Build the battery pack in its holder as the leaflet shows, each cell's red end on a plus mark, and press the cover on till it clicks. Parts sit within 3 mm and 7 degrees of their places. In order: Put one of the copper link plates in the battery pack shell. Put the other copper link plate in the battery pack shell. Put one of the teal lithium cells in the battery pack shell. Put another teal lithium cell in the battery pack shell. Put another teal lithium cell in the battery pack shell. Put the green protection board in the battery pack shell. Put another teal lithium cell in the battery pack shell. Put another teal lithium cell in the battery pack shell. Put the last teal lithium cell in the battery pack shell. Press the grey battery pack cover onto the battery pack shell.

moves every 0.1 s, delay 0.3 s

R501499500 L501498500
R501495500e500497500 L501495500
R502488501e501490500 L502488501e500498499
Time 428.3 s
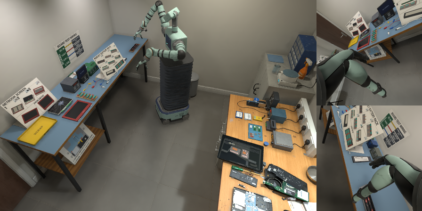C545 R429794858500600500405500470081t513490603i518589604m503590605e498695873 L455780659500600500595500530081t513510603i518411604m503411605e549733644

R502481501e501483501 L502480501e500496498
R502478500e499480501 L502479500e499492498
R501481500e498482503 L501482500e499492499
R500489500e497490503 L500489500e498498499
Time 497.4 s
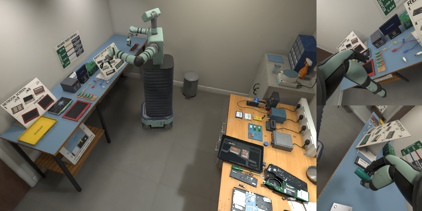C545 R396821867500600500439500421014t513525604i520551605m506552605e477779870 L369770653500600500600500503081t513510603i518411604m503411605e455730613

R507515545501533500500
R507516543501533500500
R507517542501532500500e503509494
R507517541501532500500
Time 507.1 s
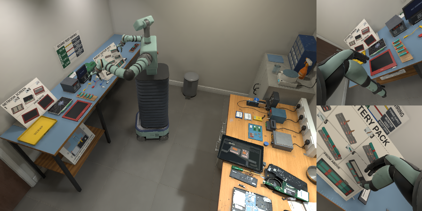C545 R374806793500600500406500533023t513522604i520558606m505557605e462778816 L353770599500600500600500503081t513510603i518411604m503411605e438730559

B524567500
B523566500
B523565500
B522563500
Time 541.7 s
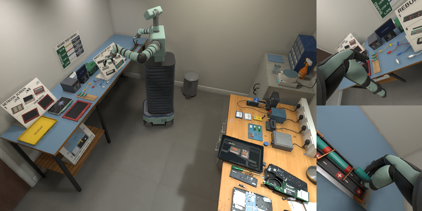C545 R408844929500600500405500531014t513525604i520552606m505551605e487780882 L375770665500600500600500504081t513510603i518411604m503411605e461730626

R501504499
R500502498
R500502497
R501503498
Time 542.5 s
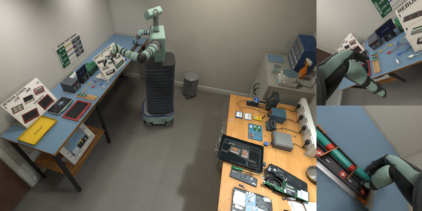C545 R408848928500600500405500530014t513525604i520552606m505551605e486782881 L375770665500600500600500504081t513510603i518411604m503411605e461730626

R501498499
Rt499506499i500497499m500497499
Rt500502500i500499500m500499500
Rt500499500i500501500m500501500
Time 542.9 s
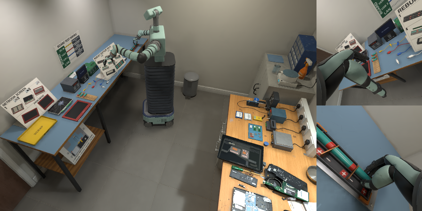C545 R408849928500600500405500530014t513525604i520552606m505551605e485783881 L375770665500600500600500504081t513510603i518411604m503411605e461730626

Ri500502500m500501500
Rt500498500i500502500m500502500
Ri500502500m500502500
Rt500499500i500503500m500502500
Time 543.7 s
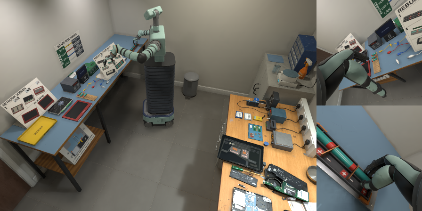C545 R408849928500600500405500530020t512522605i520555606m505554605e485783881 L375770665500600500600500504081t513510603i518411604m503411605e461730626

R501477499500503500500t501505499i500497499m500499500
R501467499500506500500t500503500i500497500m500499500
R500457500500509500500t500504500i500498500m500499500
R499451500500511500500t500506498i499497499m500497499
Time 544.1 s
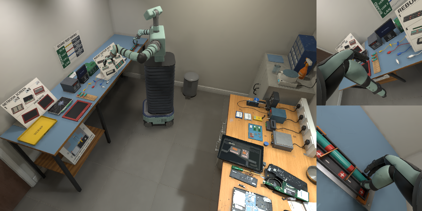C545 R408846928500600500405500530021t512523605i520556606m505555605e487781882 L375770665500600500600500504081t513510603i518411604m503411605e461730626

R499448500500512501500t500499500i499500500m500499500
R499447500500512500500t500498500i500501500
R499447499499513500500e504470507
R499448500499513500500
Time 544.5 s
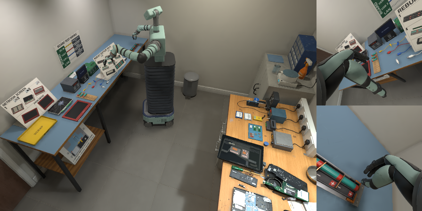C545 R407826929500600501410500544011t513529604i520551605m505553605e492770887 L375770665500600500600500504081t513510603i518411604m503411605e461730626

R498447500500512500500
R498447500500512500500
R498447500499512500500
R499448500500512500500
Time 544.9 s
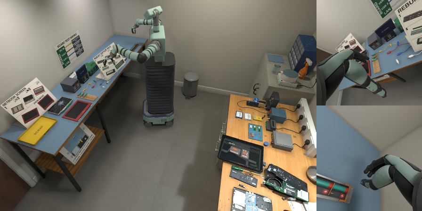C545 R407804929500600500421500561015t513526604i520553605m505553605e495756890 L375770665500600500600500504081t513510603i518411604m503411605e461730626

R499452500500512500500
R499458500500510500500
R500474500500506499500
hold
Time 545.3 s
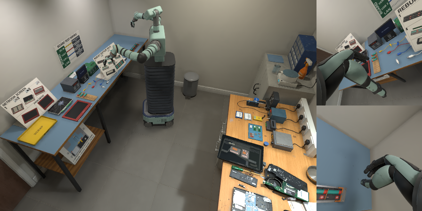C545 R406784929499600500431499573015t513526604i520553605m505553605e493744891 L375770665500600500600500504081t513510603i518411604m503411605e461730626

R501498499500500500500
hold
B500500501
B503500507
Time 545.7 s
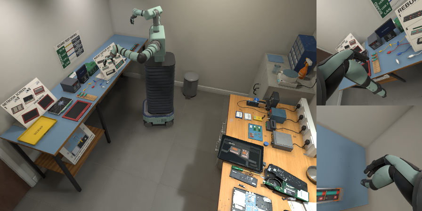C545 R405773929500600500439500579015t513526604i520553605m505553605e491738891 L375770665500600500600500504081t513510603i518411604m503411605e461730626

B508501518
B514501532
B519502544
B523502554
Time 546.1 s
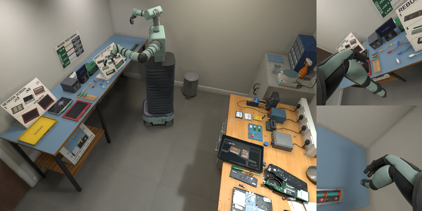C545 R402773928499600500437500578015t513526604i520553605m505553605e489738891 L376770663500600500600500506081t513510603i518411604m503411605e461730625

R497499498 B527503563
B530504570
B531504573
B532504574
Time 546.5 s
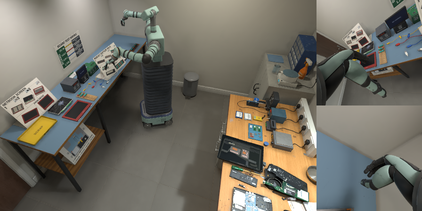C545 R369773912500600500427500568015t513526604i520553605m505553605e464738888 L381770646500600500598500520081t513510603i518411604m503411605e470730621

B531504573
B529504569
B527503562
B523502554
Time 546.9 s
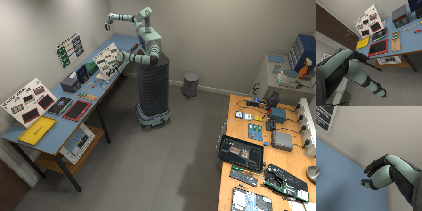C545 R324773878500600500413500550015t513526604i520553605m505553605e423738876 L395770621500600500591500542081t513510603i518411604m503411605e487730617

B519502544
B514501531
B508501518
B503500508
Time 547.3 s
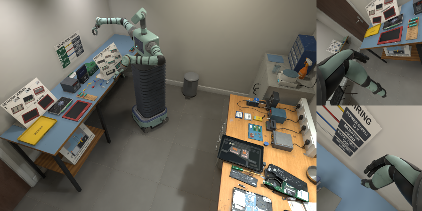C545 R293773843500600500406500534015t513526604i520553605m505553605e389739859 L409770604500600500582500557081t513510603i518411604m503411605e502730617

B503498510
B508495522
B513492535
B517490546
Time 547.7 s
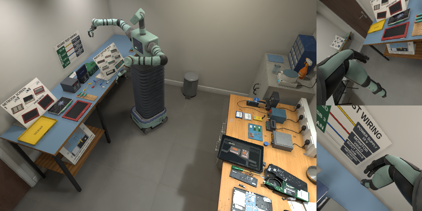C545 R286773832500600500404500529015t513526604i520553605m505553605e379739852 L415770600500600500579500562081t513510603i518411604m503411605e508729617

B521488557
B525487565
B527486570
B528486573
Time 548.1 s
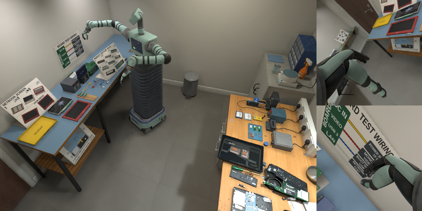C545 R270773811500600500401500517015t513526604i520553605m505553605e362738842 L425770595500600500571500571081t513510603i518411604m503411605e513730622

B528486574
B527486572
B525486568
B522488560
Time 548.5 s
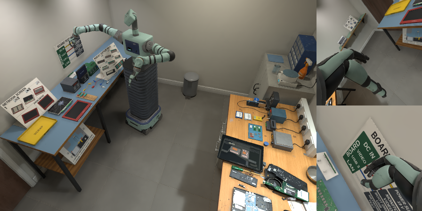C545 R248773772500600500400500498015t513526604i520553605m505553605e330738817 L441770589500600500556500583081t513510603i518411604m503411605e524730634

B519490551
B515492540
B510494527
B505497514
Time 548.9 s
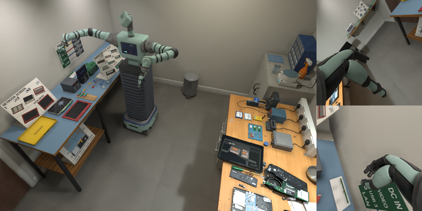C545 R233773721500600500403500476015t513526604i520553605m505553605e305738787 L462770586500600500536500593081t513510603i518411604m503411605e533730648

hold
hold
hold
hold
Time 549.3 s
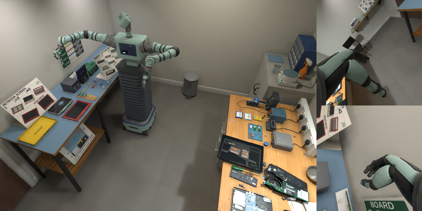C545 R231773704500600500405500469015t513526604i520553605m505553605e296739773 L469770586500600500530500595081t513510603i518411604m503411605e536729654

hold
R498513507500505500500
R496527516500510500500
R495535522500512500500
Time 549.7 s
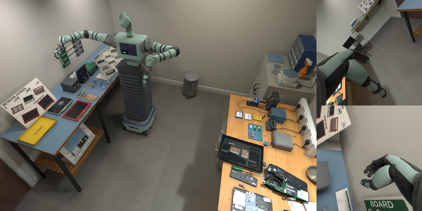C545 R231773705500600500405500469015t513526604i520553605m505553605e296738772 L469770587500600500530500595081t513510603i518411604m503411605e535730654

R494538524500513500500
R493539524500513500500
R493540523500514500500
R494540523500514500500
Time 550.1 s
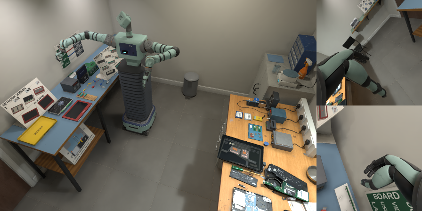C545 R229786712500600500401500483015t513526604i520553605m505553605e297742775 L469770586500600500530500595081t513510603i518411604m503411605e535730654

R494540523500514501500
R494540521500514501500
R495540521500514500500
R495540520500513500500
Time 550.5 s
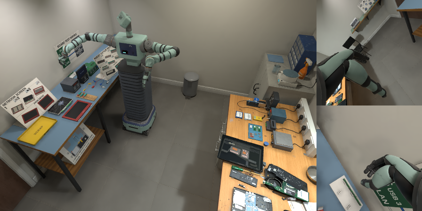C545 R225804722501600500400501505015t513526604i520553605m505553605e298747776 L469770586500600500530500595081t513510603i518411604m503411605e535730654

R495541519500513500500
R496542516500509501500
R497542512
R499535507
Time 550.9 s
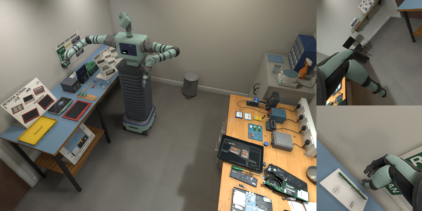C545 R223823731501600500403501525015t513526604i520553605m505553605e298756774 L469770586500600500530500595081t513510603i518411604m503411605e535730654

R501526503
R501513501
hold
R501498501500500500500
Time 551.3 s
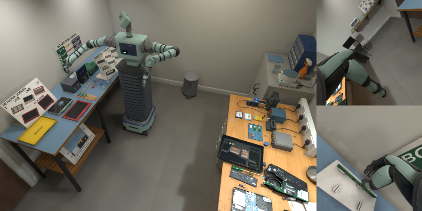C545 R221839735500600500405500531015t513526604i520553605m505553605e299768770 L469770586500600500530500595081t513510603i518411604m503411605e535730654

hold
R501499501
R501505501
R502511502
R502512502500499500500
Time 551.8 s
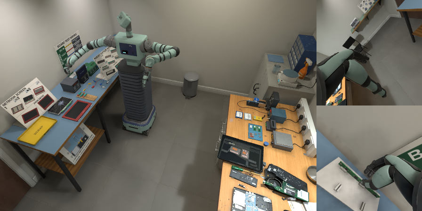C545 R221843735500600500405500531015t513526604i520553605m505553605e300771769 L469770586500600500530500595081t513510603i518411604m503411605e535730654

R501509501
R501504500
hold
hold
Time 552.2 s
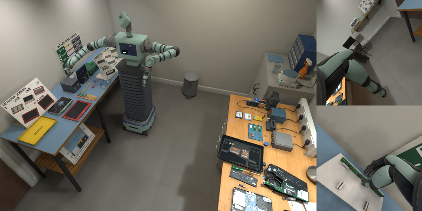C545 R222848735500600500405500530015t513526604i520553605m505553605e300774768 L469770586500600500530500595081t513510603i518411604m503411605e535730654

Rt500502500i500498500m500498500
Rt500504500i500495500m500496500
hold
Rt500504500i500495500m500496500
Rt500504500i500495500m500496500
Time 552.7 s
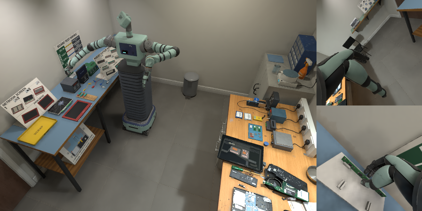C545 R222849735500600500405500530013t513527604i520552605m505552605e300775767 L469770586500600500530500595081t513510603i518411604m503411605e535730654

Ri500495500m500496500
Rt500504500i500495500m500496500
Rt500499500i500499500m500496500
Rt500502499i499498499m500500499
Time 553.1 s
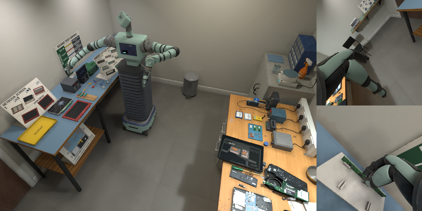C545 R222849735500600500405500530003t513531604i520546606m505547605e300775767 L469770586500600500530500595081t513510603i518411604m503411605e535730654

Rt501507497i499496498m500499498
hold
R501495501m500498499
R501492501
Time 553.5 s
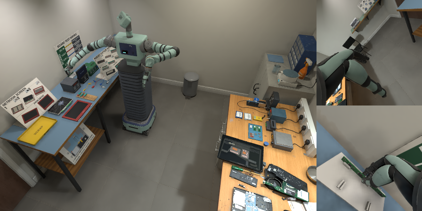C545 R222849735500600500405500530002t513531604i520545606m505545605e300775767 L469770586500600500530500595081t513510603i518411604m503411605e535730654

R501489501
R501487500
R501491500
hold
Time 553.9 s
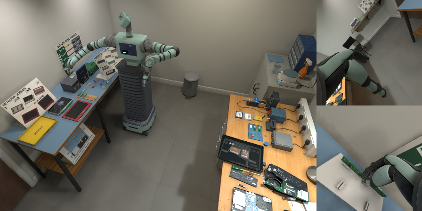C545 R222847735500600500405500530000t513533604i521545605m505545604e300774768 L469770586500600500530500595081t513510603i518411604m503411605e535730654

hold
hold
hold
R500497500
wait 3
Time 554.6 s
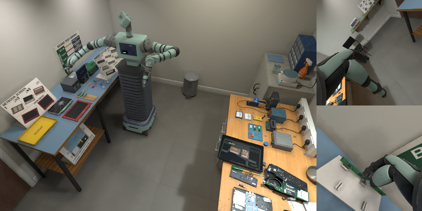C545 R222845735500600500405500530000t513533604i521544605m505546605e300772769 L469770586500600500530500595081t513510603i518411604m503411605e535730654

R501486501
R502473501
R506462499
R510455497500499500500e497464516
